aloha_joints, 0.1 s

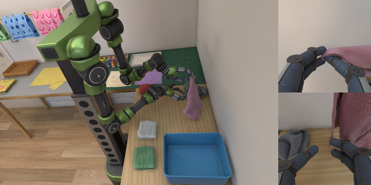R joints -41 -9 108 10 -31 100, 512 71 128, 87 4 -50, 5 -100 0, 23, tips 0 -21 146, 12 19 147, -12 19 146. L joints -30 0 134 -8 -92 24, 556 23 334, 98 -14 -16, -18 -15 -97, 0, tips 0 7 146, 12 -5 148, -12 -5 147. Torso joints 662. Base. Camera 446 -897 1062, -18 73 -66, 98 9 -17
[-0.526, -0.001, 2.335, -0.143, -1.614, 0.415, 0.00, 0.000, 0.007, 0.146, 0.012, -0.005, 0.148, -0.012, -0.005, 0.147, -0.723, -0.163, 1.878, 0.169, -0.544, 1.743, 0.18, 0.000, -0.021, 0.146, 0.012, 0.019, 0.147, -0.012, 0.019, 0.146, 0.662, 0.000, 0.000, 0.000]

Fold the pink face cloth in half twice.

[-0.526, -0.001, 2.335, -0.143, -1.614, 0.416, 0.00, 0.000, -0.011, 0.136, 0.012, 0.010, 0.141, -0.012, 0.009, 0.141, -0.704, -0.144, 1.844, 0.206, -0.534, 1.703, 0.18, 0.000, -0.021, 0.146, 0.012, 0.020, 0.147, -0.012, 0.020, 0.147, 0.662, 0.000, 0.000, 0.000]
